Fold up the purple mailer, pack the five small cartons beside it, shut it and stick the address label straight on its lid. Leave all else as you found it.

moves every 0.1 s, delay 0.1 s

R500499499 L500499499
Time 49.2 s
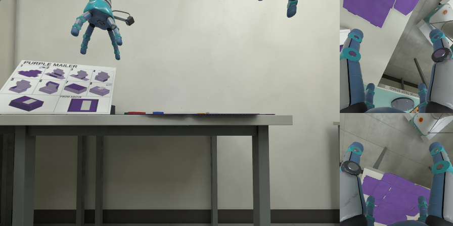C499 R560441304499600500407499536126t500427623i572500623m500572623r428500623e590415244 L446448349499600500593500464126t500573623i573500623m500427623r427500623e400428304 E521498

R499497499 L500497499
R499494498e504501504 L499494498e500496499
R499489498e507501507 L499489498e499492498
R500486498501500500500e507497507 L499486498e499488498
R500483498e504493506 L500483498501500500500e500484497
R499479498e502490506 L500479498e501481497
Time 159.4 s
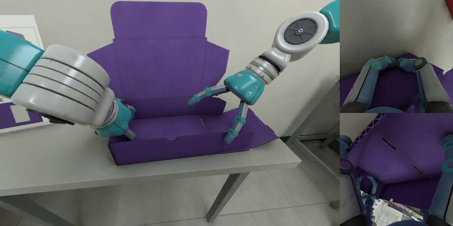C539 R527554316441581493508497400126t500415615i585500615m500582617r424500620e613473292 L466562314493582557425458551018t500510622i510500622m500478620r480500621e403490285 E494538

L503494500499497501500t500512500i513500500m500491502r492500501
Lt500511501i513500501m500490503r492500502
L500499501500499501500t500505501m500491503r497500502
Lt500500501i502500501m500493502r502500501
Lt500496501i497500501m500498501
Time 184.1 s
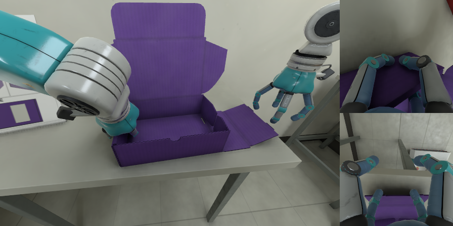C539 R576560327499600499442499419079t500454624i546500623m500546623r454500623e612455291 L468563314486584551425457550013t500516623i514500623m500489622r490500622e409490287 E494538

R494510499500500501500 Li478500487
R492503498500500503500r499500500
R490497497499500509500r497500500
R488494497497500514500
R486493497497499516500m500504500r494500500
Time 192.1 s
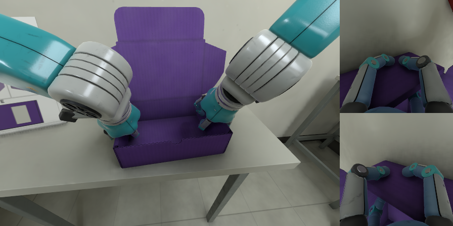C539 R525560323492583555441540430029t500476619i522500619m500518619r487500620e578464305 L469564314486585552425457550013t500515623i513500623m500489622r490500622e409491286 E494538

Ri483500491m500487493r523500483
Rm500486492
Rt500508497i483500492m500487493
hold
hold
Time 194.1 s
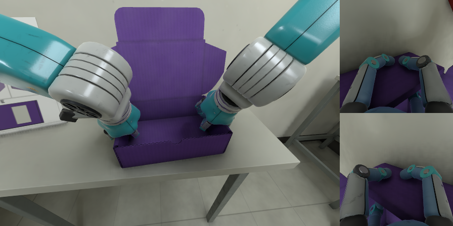C538 R526562324495583556443543430019t500479619i518500617m500512616r491500617e577465306 L469564314486585552425457550013t500515622i513500623m500489622r490500622e409491287 E494538

R502509501505500495500t500506499i494500499m500496499r513500496 Li485500491r514500492
R503509501506500494500t500507499i494500499m500495499 Lm500514492
R503510502507501494500t500505500r512500497 Lt500491495i485500492
Ri496500499m500499501
R504510502505503498500r511500495 Lr513500492
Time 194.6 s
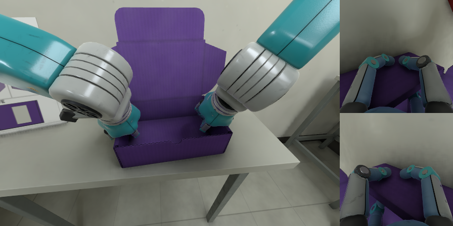C538 R526562324500581558448550431020t500479620i517500619m500512617r493500620e573466306 L469564314486584552425457550013t500515623i513500623m500489623r490500622e409491287 E494538

Rm500501501
Rt500502499i497500499
R500500501500500500500 L500500501500500500500
hold
Rr510500494
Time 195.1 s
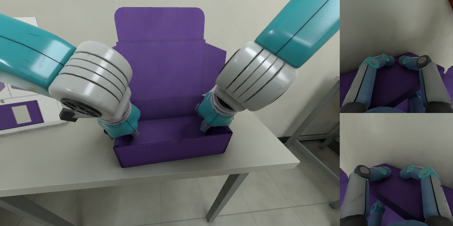C539 R526562323500583556449548429021t500479621i517500619m500513618r493500621e573464306 L469564314487586550425459551013t500515622i514500623m500489623r490500622e409490287 E494538

Rt500503499i496500498r509500495
hold
R502504499504501498500 L499502498503499501500
R504510500509503496500 L497505496505498503500
R505513500511504495500i497500499 L497506496505498503500
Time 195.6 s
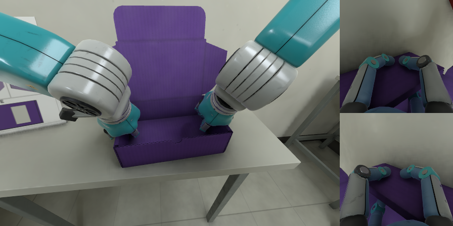C539 R526562324501581559449551431021t500478621i517500619m500513618r493500621e572465306 L469564314487585551425458550013t500515622i514500623m500489623r490500622e409491286 E494538

R505514501509503496500
R505514501508503497500t500502499r511500494 L497508497
hold
L497507497
hold
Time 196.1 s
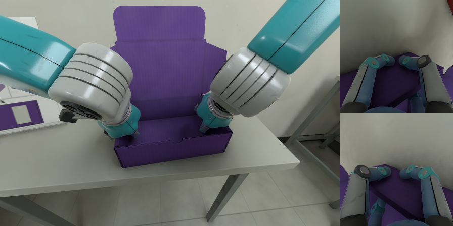C539 R526562324505579561451555432021t500478621i517500619m500513618r492500621e570466306 L469564314486584552425457549013t500515622i513500623m500488623r490500622e409491287 E494538

hold
R504509501507502499500 L498505498
R503505500505502499500 L499503499503499502500
R502502499505501500500 L499501499503499501500
R501500499504501500500 L500500500503500501500
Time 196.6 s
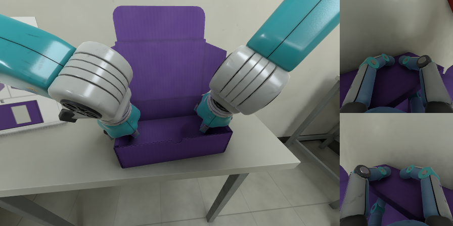C539 R526562324505580560452554431021t500478621i517500619m500513618r492500621e570466306 L469564313486585551425457550013t500515622i513500623m500489623r490500622e409491286 E494538

R501500502503501500500 L501500503
R503501506503502500500 L502500508
R505500513503503500500r510500494 L504500516502501501500
R507501519503504500500 L505500524502502501500
R508501524503504500500 L507500530502503501500
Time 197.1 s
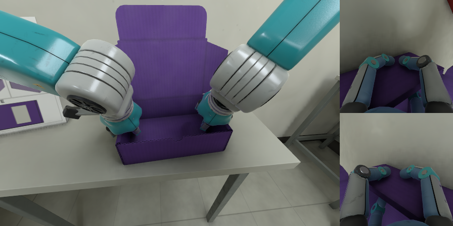C539 R527562326505580560450555432022t500478621i517500619m500513618r492500621e571466306 L470563317487585552425457551013t500515622i513500623m500489623r490500622e410491287 E494538

R510501526502504500500 L508500533502503501500e512496504
R510501528502505499500 L508500535502504500500e513496504
R510501528502505499500 L508500535502504500500e515498504
R509501525502504500500 L507500532502503501500
R508501521503504500500 L507499526502502501500
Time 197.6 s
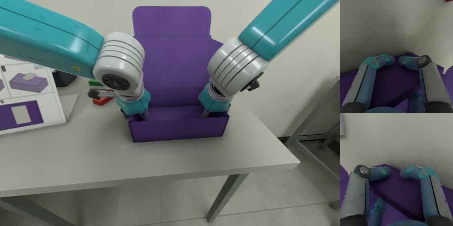C539 R532562339510580560446555436022t500478621i517500620m500513618r492500621e574465306 L474564334491584553429457556013t500515622i513500623m500489623r490500622e415488289 E494538

R506501516 L505499519
R504501510502502499500t500502499r507500496 L502500512502501500500t500493497i489500494m500510494r510500495
R503501506t500501500i499500500r502500499 L501500506t500498499i496500498m500504498r503500498
Rt500499500i501500500m500501500r499500500 Lt500501500i501500500m500499500r499500500
Rt500498500i502500500m500502500r498500500 L500500501t500502500i502500500m500498500r498500500
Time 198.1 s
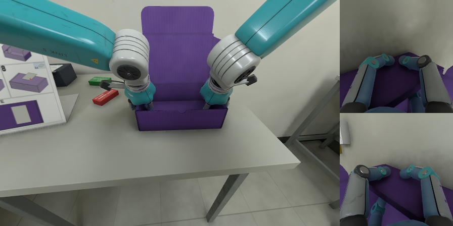C539 R534562345512579560444555438022t500478621i517500620m500513618r492500621e575465306 L476563343493584553431457559014t500516623i514500623m500488623r489500622e419488289 E494538

Rt500496500i504500500m500504500r497500500 Lt500503500i503500500m500497500r497500500
Rt500495500i505500500m500505500r496500499 Lt500504500i504500500m500496500r496500500
Rt500489501i512500502m500514503r479500500 Lt500513500i513500500m500484500r483500500
R500502500t500492502i512500503m500515504r473500501 Lt500517500i517500500m500477499r478500500
Ri510500503m500514504r480500502 Lt500512501m500482500r483500501
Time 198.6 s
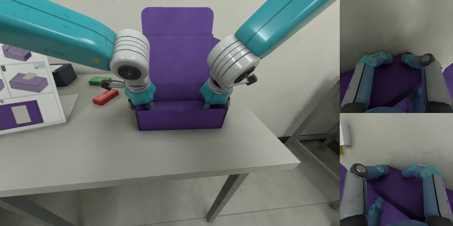C539 R534561346513579560444556439035t500471621i523500620m500519619r485500621e574465306 L476563343492584554431457558028t500522623i520500623m500481623r483500622e419488289 E494538

Rt500498501i506500501r490500501 Lt500506500m500491500
Ri504500501m500505502 Li504500500
hold
Rm500502500 Lr499500500
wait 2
R500500500 L500499499
R500494500e506502499 L500493499e498506496
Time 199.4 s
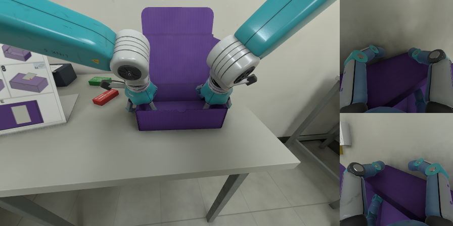C539 R534562346513579560444556439056t500466623i534500623m500535623r465500623e574465306 L476563343492584554431456558056t500535623i534500623m500465623r466500623e419488289 E494538

R500486500e512500498 L500485500e496506492
R499477500e514494497 L500477500e496500491
R499472499e514490497 L500472498e497494493
R500472499e513487497 L500472498e497491494
R500474500e510487497 L500475499e499490495
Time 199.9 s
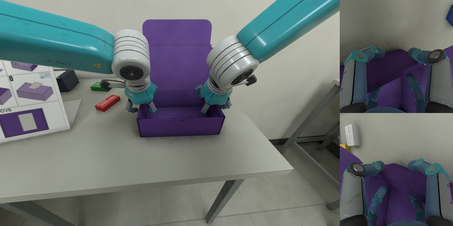C539 R534561346513578561444556440056t500466623i534500623m500535623r465500623e580471305 L477563343492584554431456558056t500535623i534500623m500465623r465500623e417496286 E494538

R499477499e507488498 L500478500e500490495
R500478499e507489498 L500479499e501489495
R500478499e507489497 L500478499e501489495
R500477499500500501500e508489497 L500476499e501489495
R500479499e508492496 L500479499e501491494
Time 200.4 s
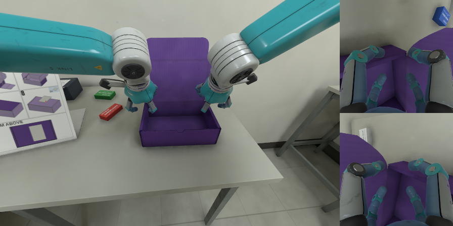C539 R534561346513578561444556440056t500466623i534500623m500535623r465500623e584476303 L476562343492584554431456558056t500535623i534500623m500465623r465500623e417502283 E494538

R500485499e507497496 L500485499e503494493
R500492499e506504496 Le503500494
Re503505498
hold
L500497499
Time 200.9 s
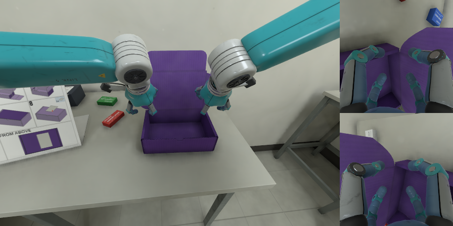C539 R534563346513578561443556440056t500466623i534500623m500535623r465500623e587483302 L476565343492584554431456558056t500535623i534500623m500465623r465500623e417508280 E494538

hold
R502499498t500498500i502500500m500502500r498500500 L498498497t500502500i502500500m500498500r498500500
R516500487495501504500 L486499485496498499500
R533502473490503508500t500497500i504500500m500503500r497500500 L472501469491497497500t500503500i504500500m500497500r496500500
R542503466487504511500i503500500 L463501461489496495500
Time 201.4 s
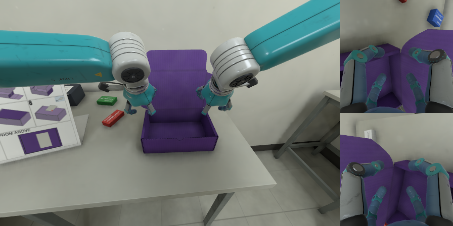C539 R537563344511580559442553438058t500464623i536500623m500536623r464500623e591482301 L474564340492585553430458558059t500536623i535500623m500464623r464500623e415508280 E494538

R542504465487504511500t500497500i504500500m500503500r497500500 L463501460488496495500t500503500i504500500m500497500r497500500
R541504464488505510500t500497500m500503500r497500500 L463502460489497496500t500503500i503500500m500496500r497500500
R539505463488506508500t500497500i503500500m500504500r496500500 L464504460490498497500t500503500i503500500r497500500
R537505461490507506500t500496500i503500500m500504500r496500500 L464505459492498498500t500504500i504500500m500496500r496500500
R534505458492508504500i503500500 L465505458493498499500
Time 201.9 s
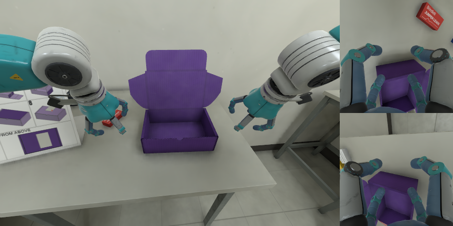C539 R558566325499592539429527435066t500460623i540500623m500540623r460500623e616477288 L455566319496594534424475560067t500540623i540500623m500460623r460500623e392510269 E494538

R533506457493508502500t500496500i504500500m500504500r496500500 L465506458494499500500t500505500i505500500m500495500r495500500
R532506457494509501500 L466507458494499500500t500503500i503500500m500497500
R531506457494509501500t500496500i504500500m500504500r496500500 L466507459495499499500t500505500i505500500m500494500r494500500e468490468
R532505457494509501500r497500500 L466506459495499499500t500503500m500497500r497500500
R532505458494509501500t500496500i505500500m500504500r495500500 L466506459494500500500t500505500i506500500m500494500r495500500
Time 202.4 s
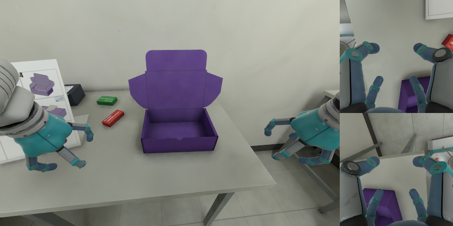C539 R576570302500596527418515445076t500455623i544500623m500545623r456500623e631475273 L436570297497597524422483561078t500546623i545500623m500455623r454500623e373508252 E494538

R532506457493509501500i503500500r497500500 L466507458494500500500t500503500i503500500m500497500r497500500
R532506457493509501500t500496500i505500500m500505500r495500500 L466506458494499499500t500505500i506500500m500494500r494500500
R531506457494509501500i503500500m500503500r497500500 L466506458494499499500t500503500i503500500m500497500r497500500
R532507457494509501500t500496500i505500500m500505500r495500500 L465507458495499499500t500505500i506500500m500494500r494500500
R532506457494509501500i503500500m500503500r497500500 L465507459495500500500t500502500i503500500m500497500r497500500e483471467
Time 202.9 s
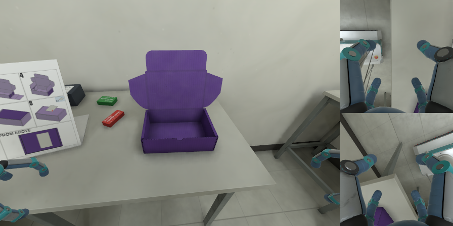C539 R593574279502599516410508458087t500450623i550500623m500550623r450500623e641470256 L417574274498599513421490561091t500552623i552500623m500448623r448500624e359499233 E494538

R532506457493509501500t500496500i505500500m500505500r495500500 L466506459494500500500t500505500i506500500m500494500r494500500e485468470
R531506458493509501500t500498500i502500500m500502500r498500500 L466506459494499499500t500502500i502500499m500498500r498500499e489469470
R532507457494509501500t500496500i505500500m500505500r496500500 L466507458494499499500t500506500i506500499m500494500r494500499e492470471
R531506458494508501500 L467506460495499500500i504500500e495470478
R520503473496505501500t500497500i503500500r497500500 L478503474497500500500r496500500e498480488
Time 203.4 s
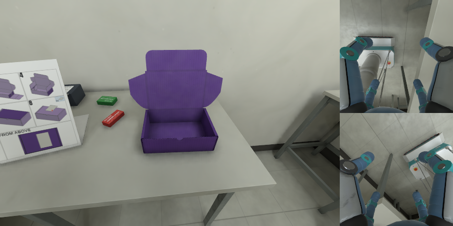C539 R610578255501600504404502473096t500445623i555500623m500555623r445500623e645463242 L399578252499600503421498561102t500558623i557500623m500442623r443500623e352482216 E494538

R508500490 Le500494495
L499500499
hold
hold
B501500495
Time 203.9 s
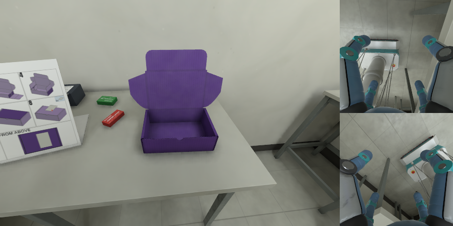C539 R615579248500600500403500477102t500442623i557500623m500557623r443500623e646460238 L393579245500600500421499561109t500561623i561500623m500439623r439500623e351477212 E494538

B503500485
B505500472
R500499500500501500500 L501499502 B507500460
R500499499 B509499450
R500499499 B511498441
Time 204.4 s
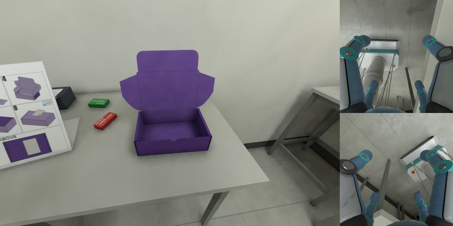C539 R615579248500600500402500478102t500442623i557500623m500558623r443500623e645460239 L393579246499600501421499561109t500561623i561500623m500439623r439500623e351477212 E494538

B512498433
B513497427
L500499500 B514495425
B515494424
R501500500 B515493425
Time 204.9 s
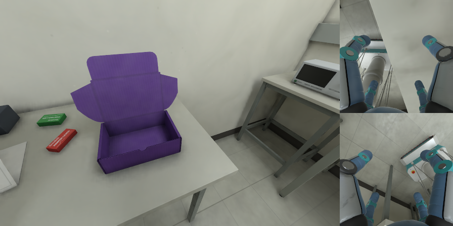C539 R615579248500600500402500478102t500442623i557500623m500558623r443500623e646460239 L393579246499600501421499561109t500561623i561500623m500439623r439500623e351478213 E494538

B514493430
B514491435
B513489441
B513488445
R500499501 B512487452
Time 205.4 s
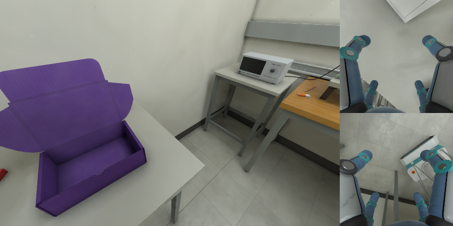C539 R615579248500600500402500478102t500442623i557500623m500558623r443500623e646461239 L393579246499600500421499561109t500561623i561500623m500439623r439500623e351478212 E494538

B511486463
L500499499 B510485473
R500499500 B507485483
R499499501 L499499498 B504484494
L499499497
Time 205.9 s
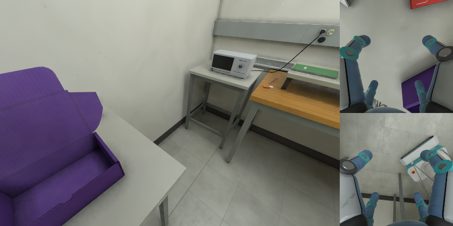C539 R615579248500600500402500478102t500442623i557500623m500558623r443500623e645460238 L393579246499600500421499561109t500561623i561500623m500439623r439500623e351478212 E494538

L500498498
hold
hold
hold
hold
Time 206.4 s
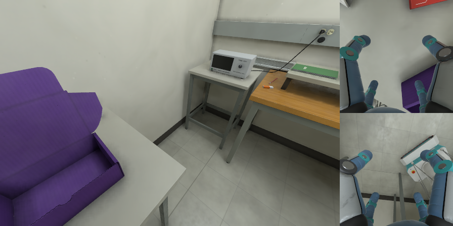C539 R615579248500600500402500478102t500442623i557500623m500558623r443500623e645461239 L393579245499600500421499561109t500561623i561500623m500439623r439500623e351477212 E494538

B500500500 E501500
E515501
E543504
E577507
E608509
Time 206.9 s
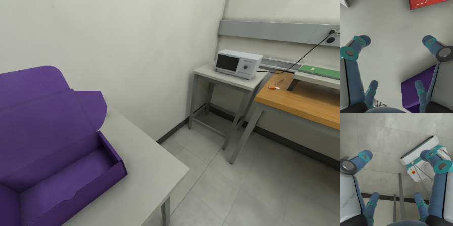C539 R616579242500600500401500484102t500442623i557500623m500558623r443500623e646460230 L394579252499600501424499565109t500561623i561500623m500439623r439500623e350477221 E497538

E626510
E627510
E612509
E583507
hold
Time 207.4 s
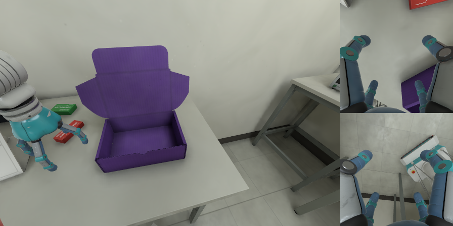C542 R602578172500600500410500543102t500442623i557500623m500558623r443500623e620459146 L426578307500600501475499597109t500561623i561500623m500439623r439500623e372476307 E532541

hold
hold
hold
hold
hold
hold
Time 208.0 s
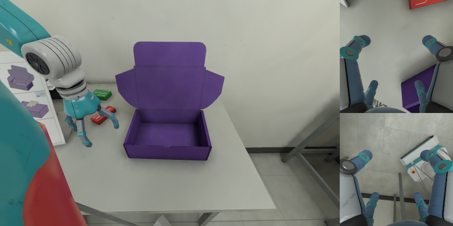C543 R591577156500600500418500558102t500442623i557500623m500558623r443500623e604459127 L440578318500600501492499600109t500561623i561500623m500439623r439500623e387476327 E542542

L492498519
L484498538500499500500
L481497547
L482498547500499500500
L482497547500498500500
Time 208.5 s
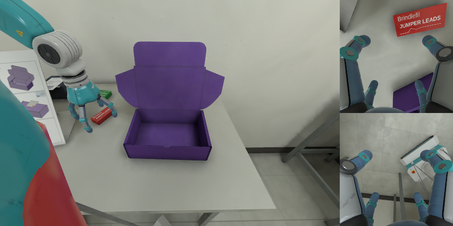C543 R591577156500600500418500558102t500442623i557500623m500558623r443500623e604459127 L434577334500600501491499600109t500561623i561500623m500439623r439500623e386470327 E542542

L482497545500497500500
L481497546500495501500
L481498547501492502500
L482498545502488502500
L482498546502486503500
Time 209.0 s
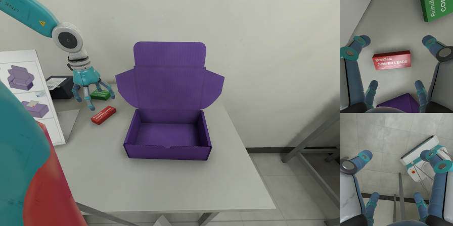C543 R591577156500600500418500558102t500442623i557500623m500558623r443500623e604459127 L424577359498600501480499598109t500561623i561500623m500439623r439500623e388468328 E542542

L481497545502485503500
L482497545502484503500
L482498546502484504500
L483498542502485503500
L489498526502491502500
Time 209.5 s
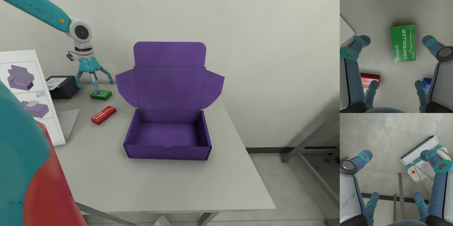C543 R591577156500600500418500558102t500442623i557500623m500558623r443500623e604459127 L414576384492600502454494588109t500561623i561500623m500439623r439500623e392476332 E542542

hold
hold
hold
hold
hold
L499499500
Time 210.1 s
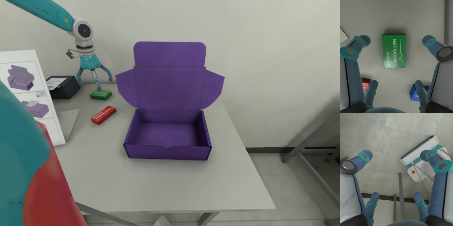C543 R591577156500600500418500558102t500442623i557500623m500558623r443500623e604459127 L413576388490599503449492586109t500561623i561500623m500439623r439500623e395479333 E542542

hold
L499499500
hold
hold
L499512499500499500500
L498524498
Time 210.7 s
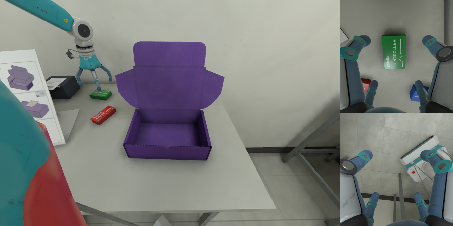C543 R591577156500600500418500558102t500442623i557500623m500558623r443500623e604459127 L412577388490599504449492586109t500561623i561500623m500439623r439500623e395479333 E542542

L498528497500499500500
L498524499
L499521499
L500518499
L500511500
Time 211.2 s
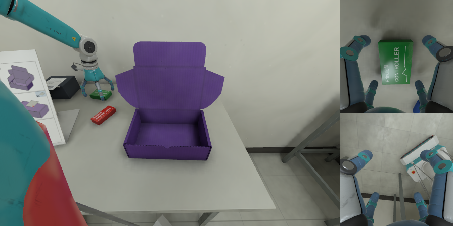C543 R591577156500600500418500558102t500442623i557500623m500558623r443500623e604459127 L411590387490599503448492585109t500561623i561500623m500439623r439500623e398489334 E542542

hold
hold
L500499499t500493500i496500500m500504500r505500500
Lt500485500i489500500m500512500r512500500
Lt500487500i489500500m500512500r512500500
Lt500493500i489500500m500512500r512500500
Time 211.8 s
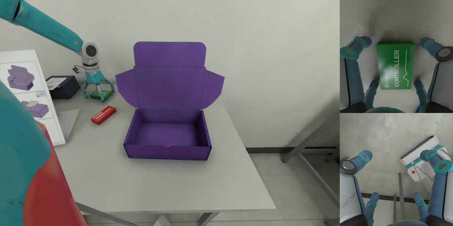C543 R591577156500600500418500558102t500442623i557500623m500558623r443500623e604459127 L411592387490599503448492585098t500554623i557500623m500443623r443500623e400492333 E542542

Lt500498500i489500500m500512500r512500500
Lt500498500i495500500m500505500r505500500
Lt500502500i500500499m500501500r501500500
Li494500499m500507499r507500499
Lt500497500i487500498m500514498r515500498
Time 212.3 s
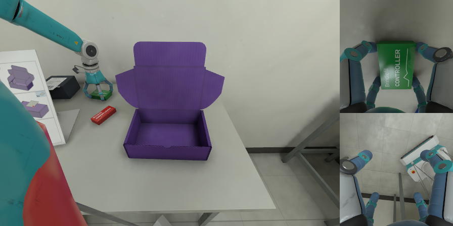C543 R591577156500600500418500558102t500442623i557500623m500558623r443500623e604459127 L412592387490599503448492585081t500548623i547500623m500454623r453500623e400492333 E542542

Lt500492500i482500498m500519497r520500497
L500497500i485500498
L500490500
L500482500i487500498e495483501
L499478500
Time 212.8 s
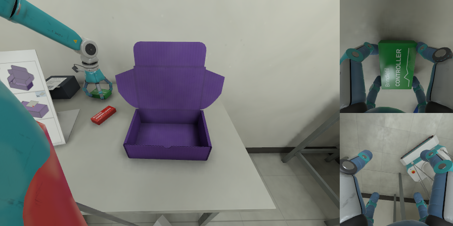C543 R591577156500600500418500558102t500442623i557500623m500558623r443500623e604459127 L412590387490599503448492585078t500548624i542500623m500456623r455500623e399490333 E542542

L500479500
L500487499
hold
hold
hold
L512495483499505498500
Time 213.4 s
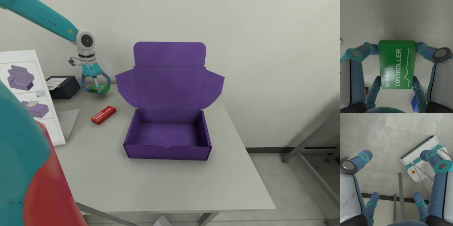C543 R591577156500600500418500558102t500442623i557500623m500558623r443500623e604459127 L412584387490599503448492585078t500548624i542500623m500456623r455500623e397484334 E542542

L523492465498511496500m499516497
L527490457497513495500m499516497
L526490456497514495500m498516497
L523491455498515497500m498516497
L520492454499515498500i487501498m498516497
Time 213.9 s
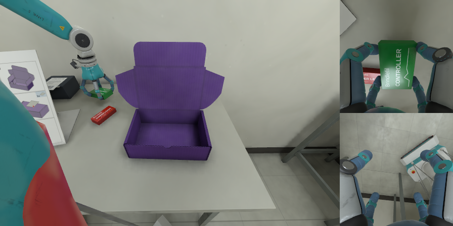C543 R591577156500600500418500558102t500442623i557500623m500558623r443500623e604459127 L422580371497600501464498593078t500548624i542500623m500457623r455500623e391475331 E542542

L517493453499515498500i487501498m498516497r518501497
L515492451499515498500i487501498m498516497r518501497
L518490453499511499500i487501498m498516497r518501497
L522489455499505500500i487501498m498516497r518501497
L528487459498498500500i487501498m498516497r518501497
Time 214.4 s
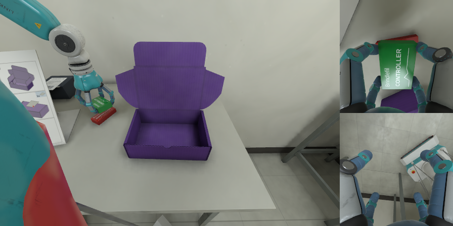C543 R591577156500600500418500558102t500442623i557500623m500558623r443500623e604459127 L432576345500600500489500599078t500548624i542500623m500457623r455500623e387468328 E542542

L532485463498492500500i487501498m497516497r518501497
L535484466499488501500i487501498m497516497r518501497
L537484469499485501500i487501498m497516497r518501497e514519510
L541486472499483502500i487501499m497516498r518501498e520526514
L544490478500483502500i487501498m497516497r518501497e527535515
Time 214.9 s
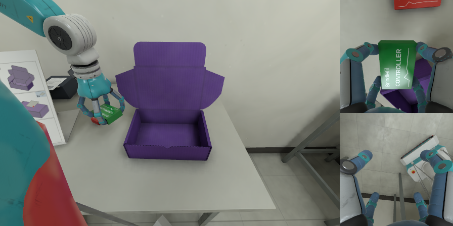C543 R591577156500600500418500558102t500442623i557500623m500558623r443500623e604459127 L449569326499600498474501597078t500548624i542500623m500457623r455500623e391474331 E542542

L548497487501483503500i487501498m497516497r518501497e536542516
L549503496502484503500i487501498m497516498r518501497e544543514
L550507501503484504500i488501498m497516498r518501497e550540512
L547511503503485504500i488501498m497516498r518501497
L537521503503489503500i488501498m497516497r518501497
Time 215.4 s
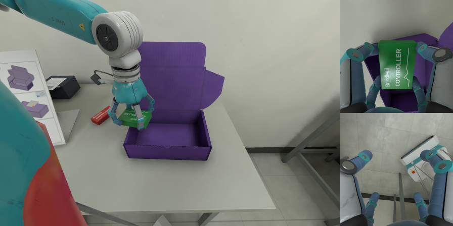C543 R591577156500600500418500558102t500442623i557500623m500558623r443500623e604459127 L474568320493600500446496584078t500548624i542500623m500456623r455500623e411494338 E542542

L523532502502493502500i488501498m496516497r518501497
L510538501i488501498m496516497r518501497
L502539500i488501498m496516497r518501497
L500532500i488501498m496516497r518501497
L500522500t500495500i491501499m497512499r514501499
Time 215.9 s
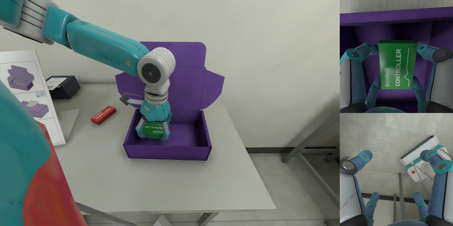C543 R591577156500600500418500558102t500442623i557500623m500558623r443500623e604459127 L486586321489599502437492577078t500548624i542500623m500457623r455500623e425509336 E542542

L499512500t500498500i497500500m499504500r505500500
L499503500t500501500i501500500m500499500r499500500
Lt500502500i502500500m500498500r498500500
L499500500500499500500t500503500i503500500m500497500r497500500
Lt500504500i504500500m500496500r496500500
